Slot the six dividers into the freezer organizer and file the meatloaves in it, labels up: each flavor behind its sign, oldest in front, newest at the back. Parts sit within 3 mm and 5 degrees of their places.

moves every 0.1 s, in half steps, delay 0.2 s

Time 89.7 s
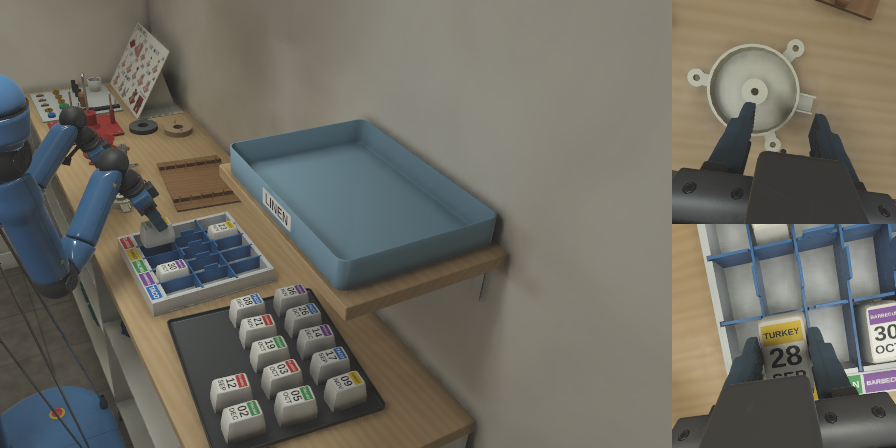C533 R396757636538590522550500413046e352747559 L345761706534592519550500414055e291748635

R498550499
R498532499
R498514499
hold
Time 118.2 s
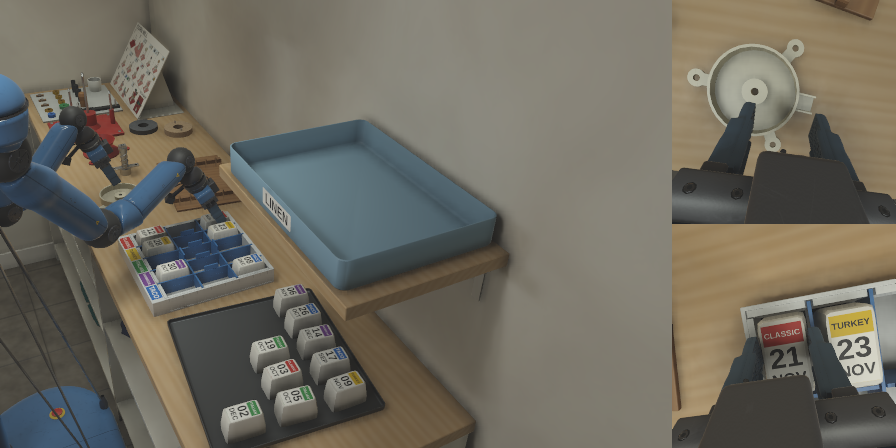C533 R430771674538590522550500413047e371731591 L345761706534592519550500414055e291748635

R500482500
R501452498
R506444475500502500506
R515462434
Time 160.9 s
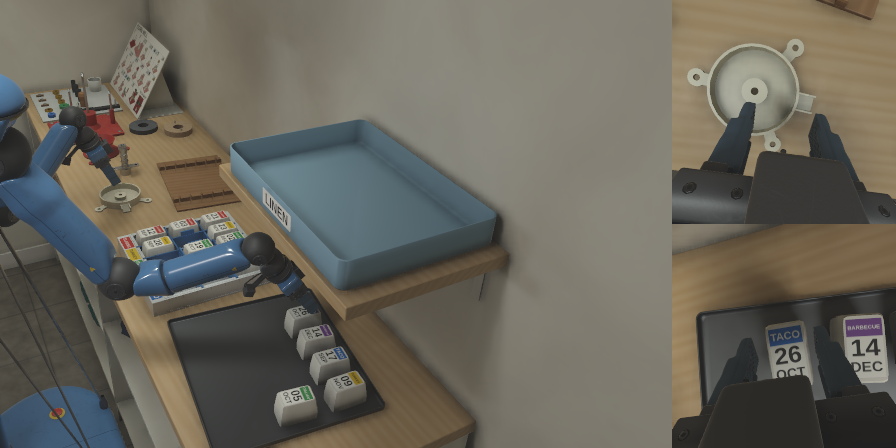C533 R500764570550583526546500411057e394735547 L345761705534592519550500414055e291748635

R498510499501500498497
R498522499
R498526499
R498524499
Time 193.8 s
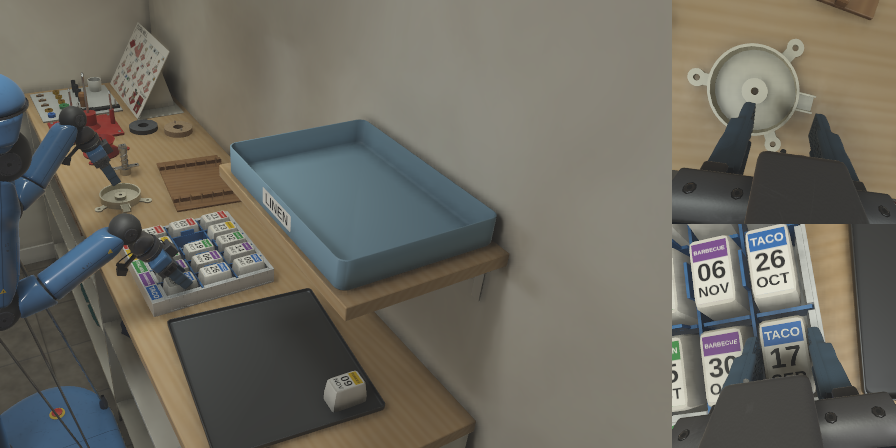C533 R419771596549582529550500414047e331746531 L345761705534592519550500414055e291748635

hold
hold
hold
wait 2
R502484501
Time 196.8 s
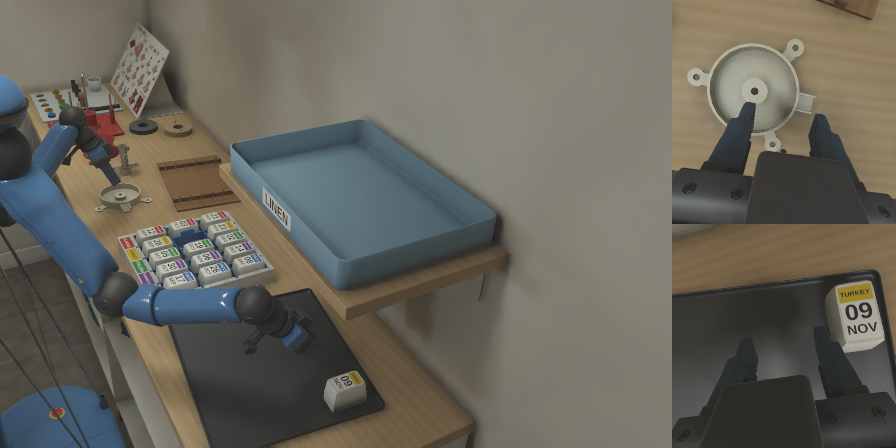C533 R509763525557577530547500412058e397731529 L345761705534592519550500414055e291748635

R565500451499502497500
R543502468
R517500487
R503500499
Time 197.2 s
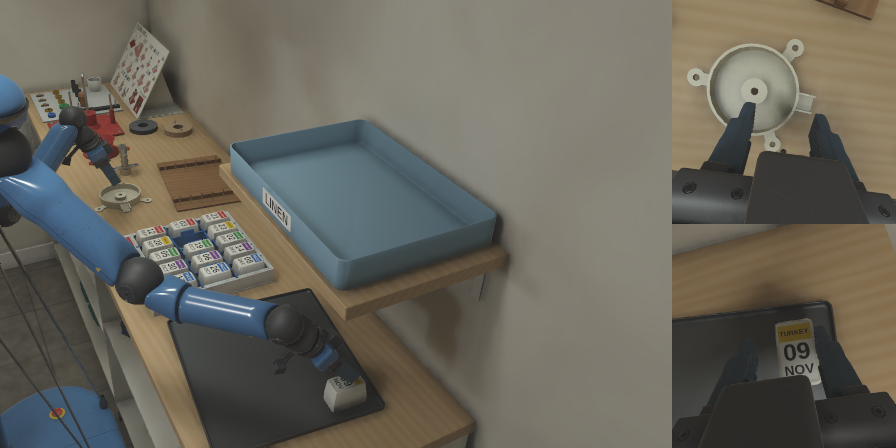C533 R525763512558575530546500411058e413715521 L345761705534592519550500414055e291748635

hold
R501498503501500498500
R499500502
R500502500500500500500
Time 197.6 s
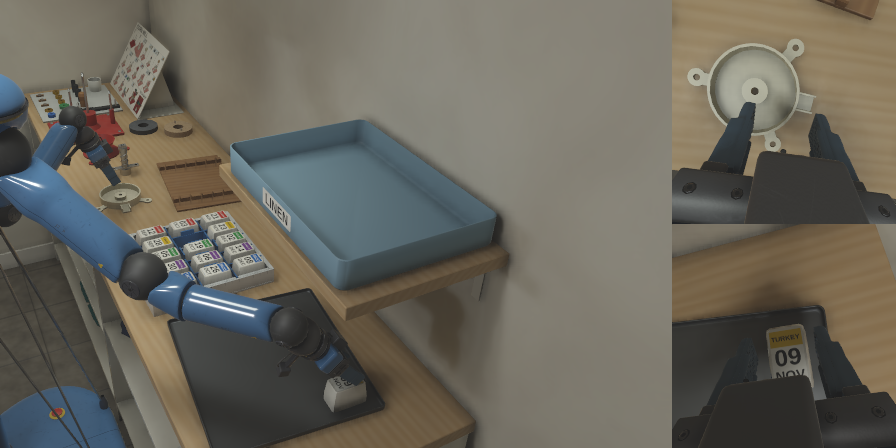C533 R526763512558575530546500411058e416711519 L345761705534592519550500414055e291748635

R500506500500500500497
R499516502
R497524501
R499526502
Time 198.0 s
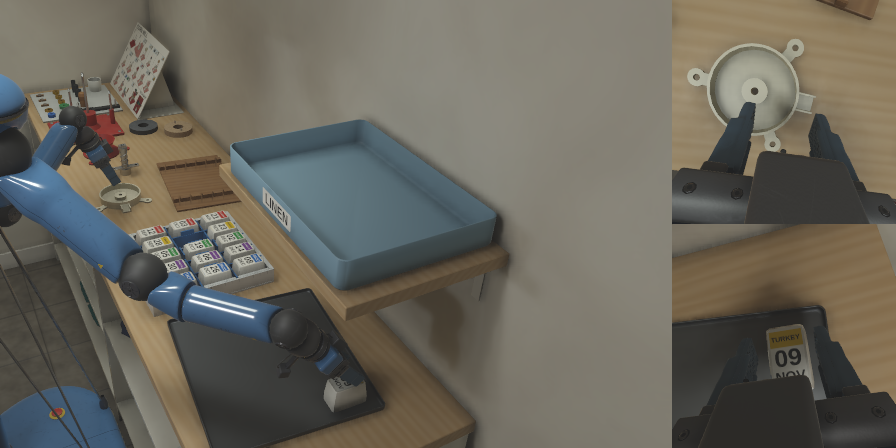C533 R526764512559575530546500411058e416711519 L345761705534592519550500414055e291748635

R500520500500502500497
hold
R498502499500500500497
hold
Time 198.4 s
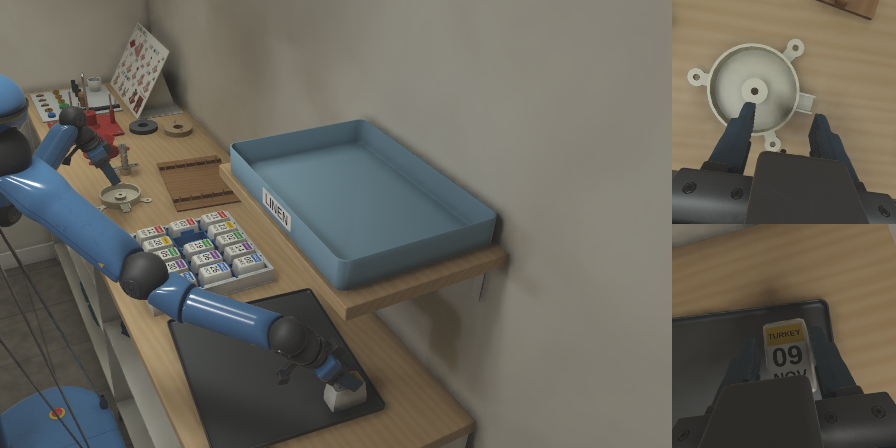C533 R525769512559575530545500411052e416710519 L345761705534592519550500414055e291748635

R500498500500500500497
hold
R499500502499500502497
hold
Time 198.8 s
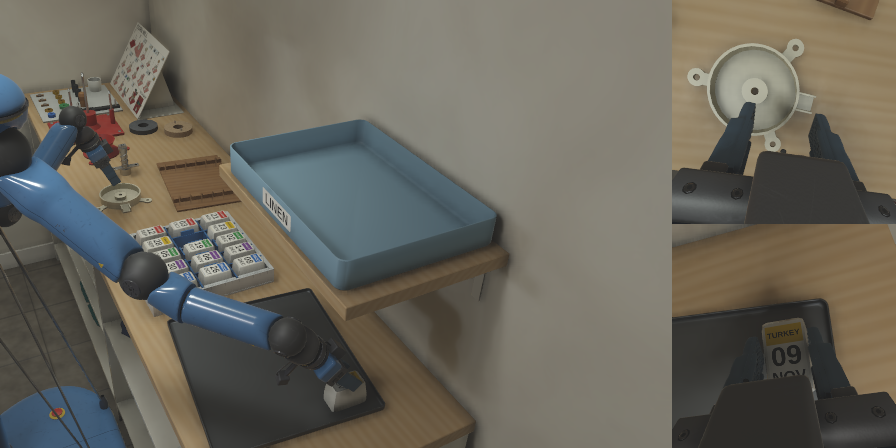C533 R525769512559575530546500411046e416710519 L345761705534592519550500414055e291748635

R500500500500500500500
hold
hold
hold
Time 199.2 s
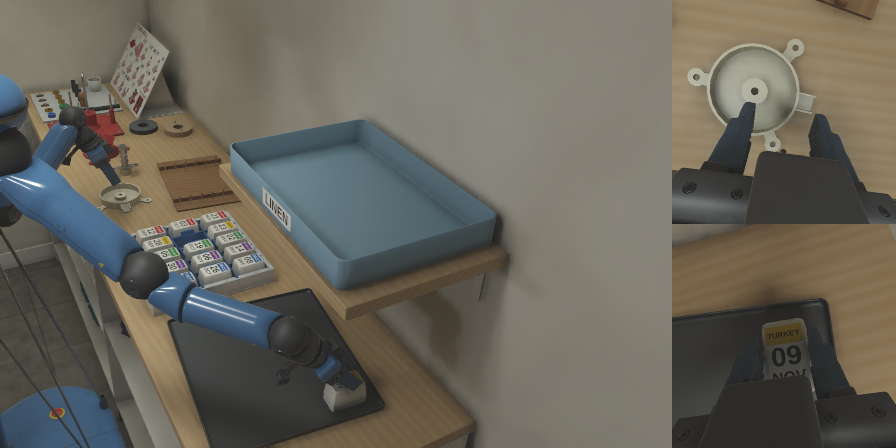C533 R525769512558575530546500411045e416710519 L345761705534592519550500414055e291748635

hold
R500502500
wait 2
R500472500
R500440500
R499414506
R487408518
R463436545
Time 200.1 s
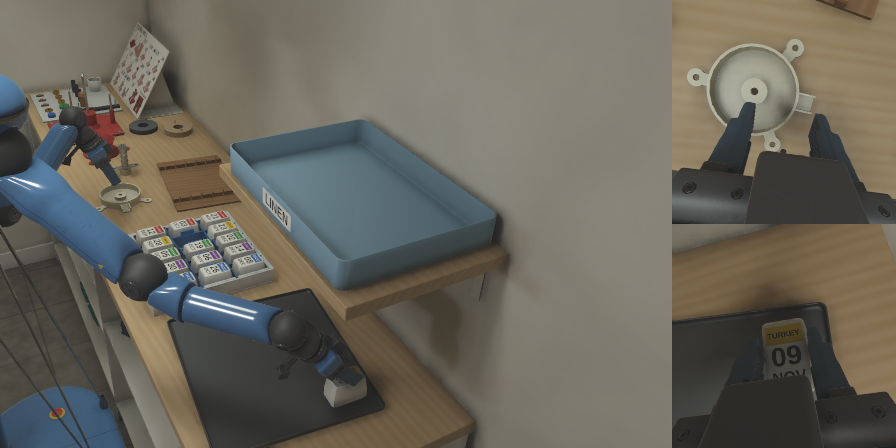C533 R525763512558575530546500411045e415712520 L345761705534592519550500414055e291749635

R443472571
R433496583500498500500
R432500585
R433502586
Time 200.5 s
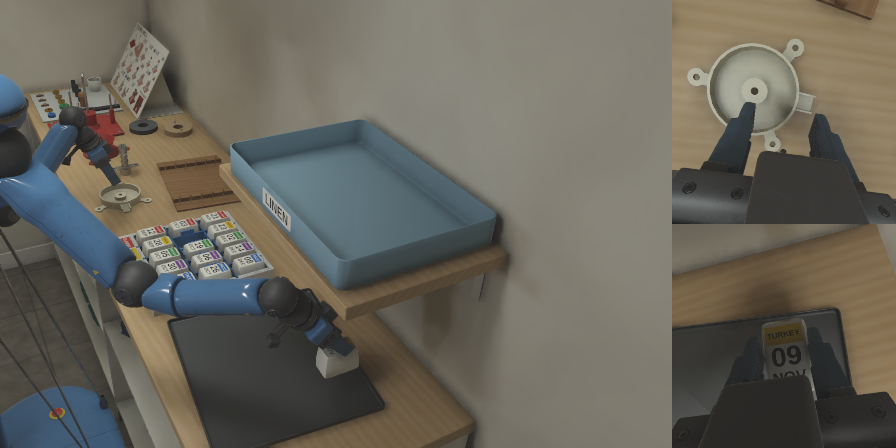C533 R518750521558576530545500411045e408722525 L345761705534592519550500414055e291749635

R434500584501498498500
R433500583
R433500583
R433500583
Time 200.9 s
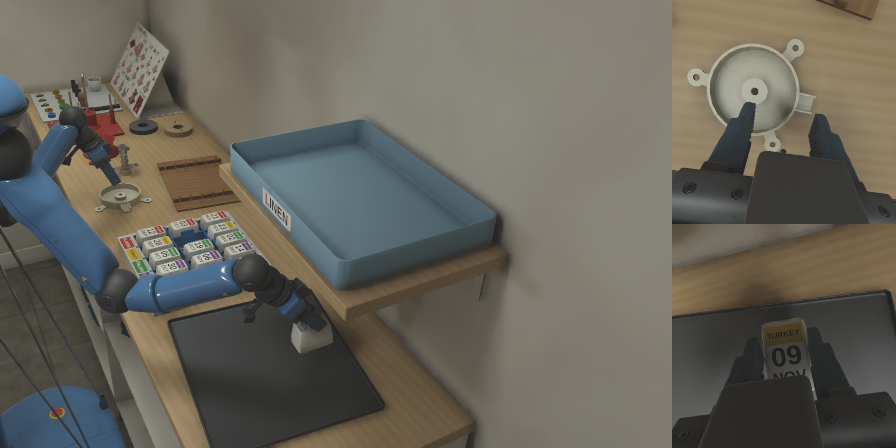C533 R503750539558575530546499411045e395734535 L345761705534592519550500414055e291748635

R432502585502498501500
R433502583
R434500581500498500500
R433500583
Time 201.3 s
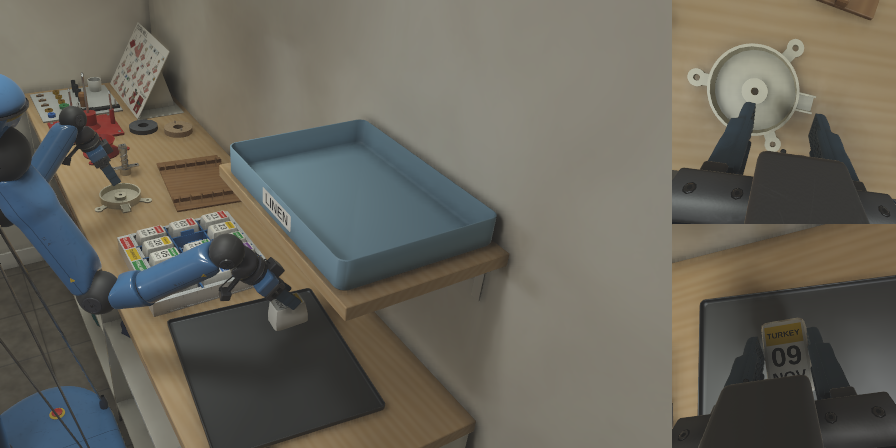C533 R488751558558575531547500412045e382741542 L345761705534592519550500414055e291748635

R433500583
R434500581
R434500581500498500500
R434502581
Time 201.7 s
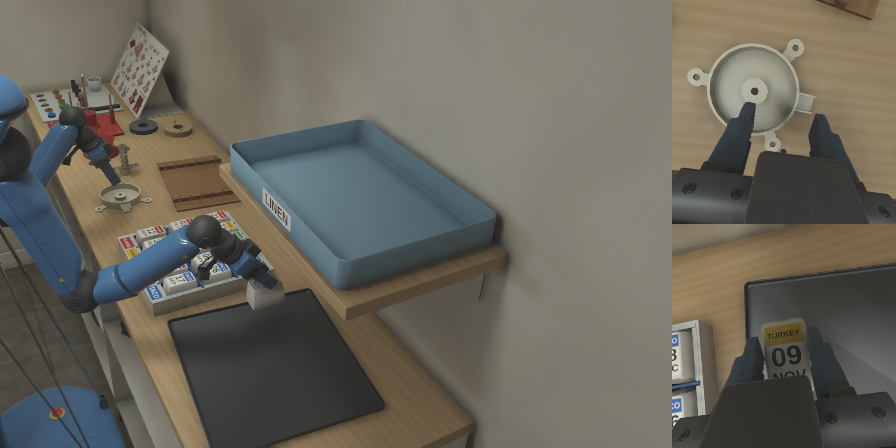C533 R474751576558575531547500412045e370745547 L345761705534592519550500414055e291748635

R434502581
R434500581502498501500
R434500581
R434500581
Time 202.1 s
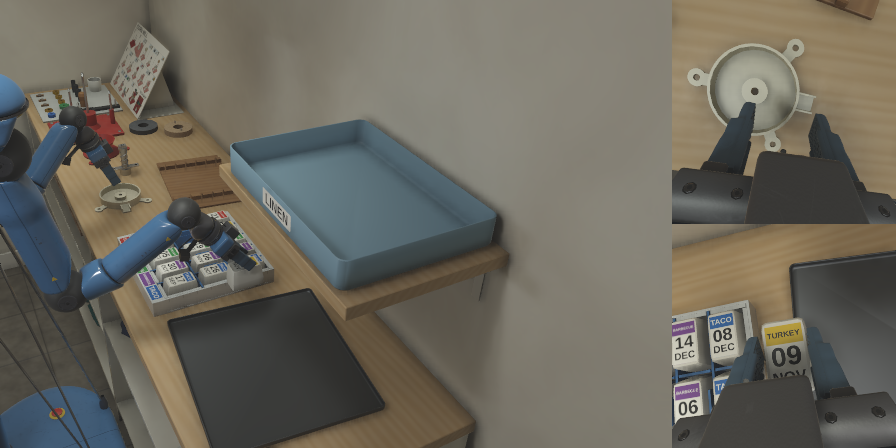C533 R459751595558575531547499412045e361747549 L345761705534592519550500414055e291748635

R434500581500498500500
R433500583
R434500581
R434500581
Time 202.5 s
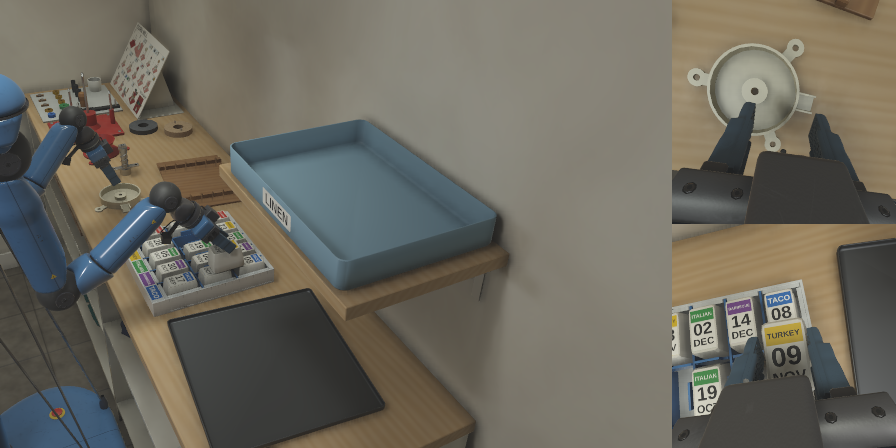C533 R446752611558576531548500412045e356748551 L345761705534592519550500414055e291748635

R434500581503498499500
R434500581
R435500580500498500500
R443498571
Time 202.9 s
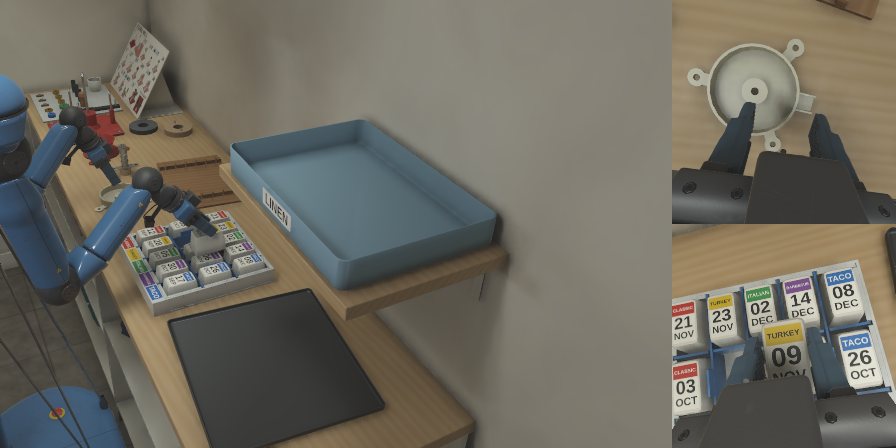C533 R430752631558575532549500413045e355747556 L345761705534592519550500414055e291748635

R455500554
R475500529
hold
hold
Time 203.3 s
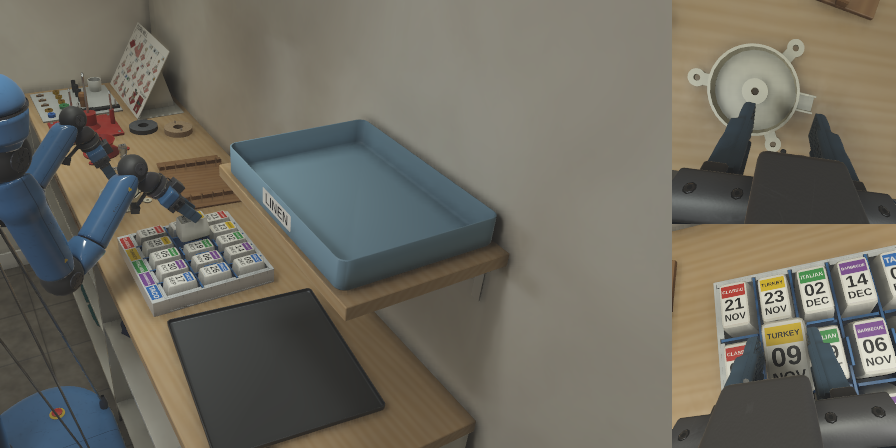C533 R418752646558575532549500413045e355746563 L345761706534592519550500414055e291748635

R501498498500498500500
hold
hold
R502518501499500506500
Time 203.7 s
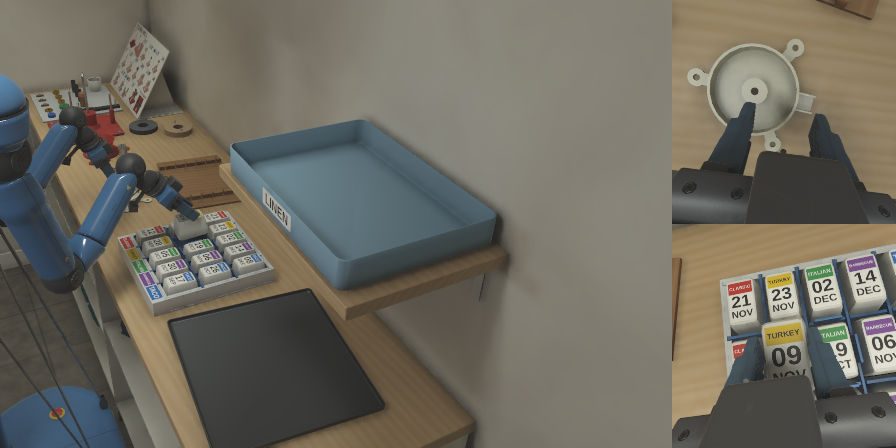C533 R416753648557575533550500413045e355746564 L345761705534592519550500414055e291748635

R503540499496500510500
R503556499
R500562500499498502500
R498550499
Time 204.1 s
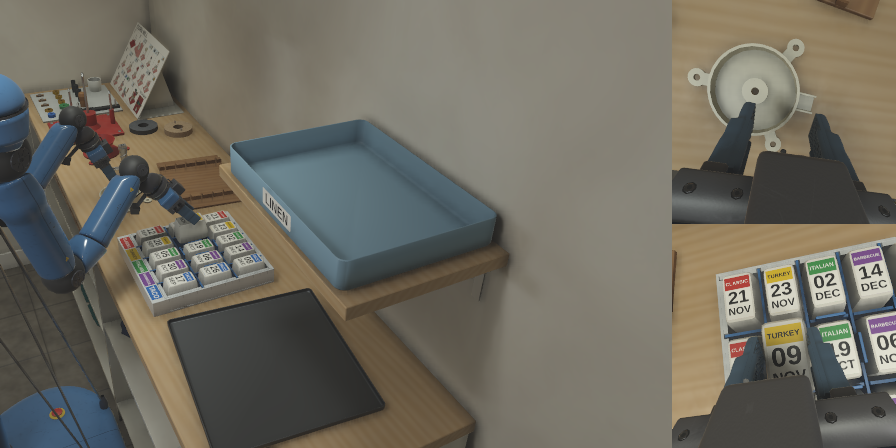C533 R417757648554578532550500413045e355746564 L345761706534592519550500414055e291748635

R498530499
R498514499
hold
hold
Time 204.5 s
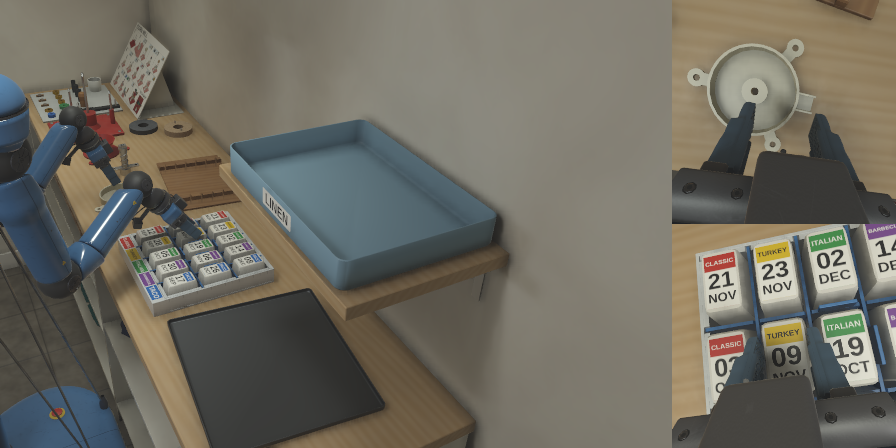C533 R417768648554578532551500414045e354746560 L345761705534592519550500414055e291748635

R498498499
hold
R498498499
R498500499500500500506
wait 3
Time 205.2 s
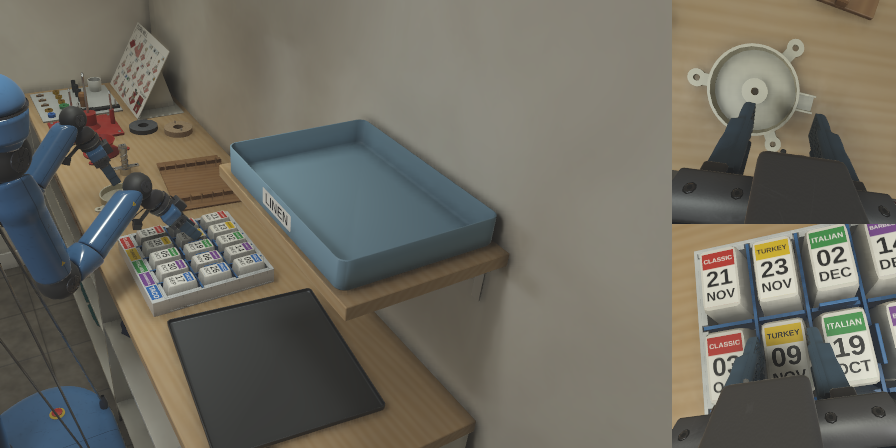C533 R417769648554578532551500414045e354747560 L345761705534592519550500414055e291748635

hold
hold
R500494500
R500466500
R501440494500500500540
